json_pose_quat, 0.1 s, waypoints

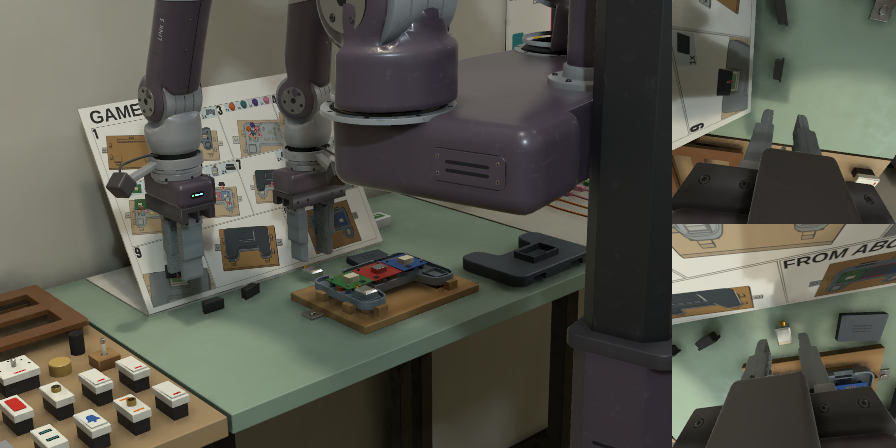R 407 -93 47, 0 0 -100, -21 -98 0, 34. L 442 122 82, 0 0 -100, -97 24 0, 26. Base. Camera -493 961 546, 60 -74 -32, -78 -62 -4
{"right": {"position": [0.407, -0.093, 0.047], "rotation": [0.002, -0.994, 0.106, 0.003], "gripper": 0.034}, "left": {"position": [0.442, 0.122, 0.082], "rotation": [0.001, -0.617, 0.787, -0.002], "gripper": 0.026}, "base": [0.000, 0.000, 0.000]}

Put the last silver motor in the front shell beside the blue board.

{"right": {"position": [0.406, -0.092, 0.048], "rotation": [-0.001, -0.994, 0.111, 0.001]}, "base": [0.000, 0.000, 0.001]}
